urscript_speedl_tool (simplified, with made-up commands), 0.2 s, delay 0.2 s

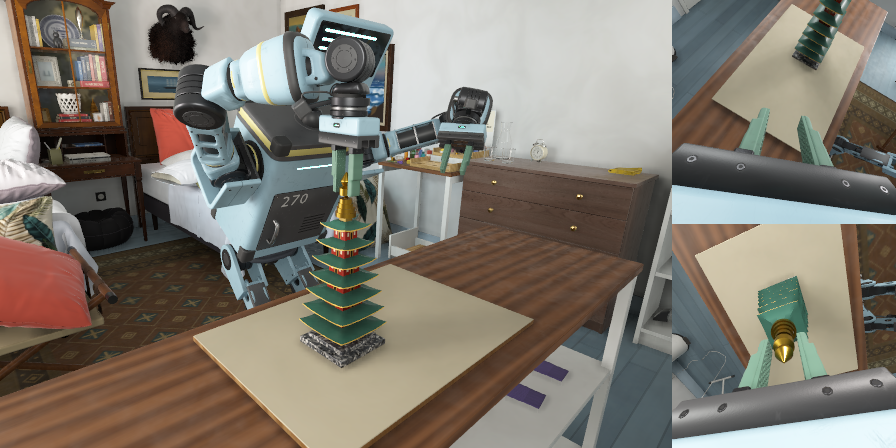R 21 152 730, -1 100 -1, -58 0 81, 33. L 290 163 1028, -32 74 -59, -88 0 47, 37. Base. Camera 477, 1 29 96, 100 -2 0

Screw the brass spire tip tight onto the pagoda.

right: speedl(in_tool([-0.002, -0.002, 0.001, 0.01, 0.03, -1.94]), a=5)
right: rq_move(179)
left: speedl(in_tool([0.000, 0.000, 0.000, 0.00, 0.00, 0.00]), a=5)
left: rq_move(170)
set_base([0.000, 0.000, 0.00])
